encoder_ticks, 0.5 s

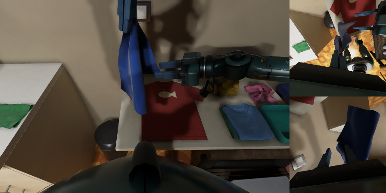R joints 95 56 -109 113 -19 13 102, 477 -53 1129, 31 90 -30, -95 32 -1, 43. L joints 146 6 -123 80 -37 92 19, 421 42 1291, 1 17 -99, -57 -81 -14, 2. Torso joints 482. Base. Head 0 48. Camera 108 0 1408, 67 0 -74, 0 -100 0
3134,2681,808,3338,1835,2199,3204,43,3704,2111,648,2957,1622,3100,2264,2,482,0,0,2048,2049,2594

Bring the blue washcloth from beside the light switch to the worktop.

3129,2674,809,3335,1835,2193,3202,43,3704,2111,648,2957,1622,3100,2265,3,482,0,0,2048,2049,2593
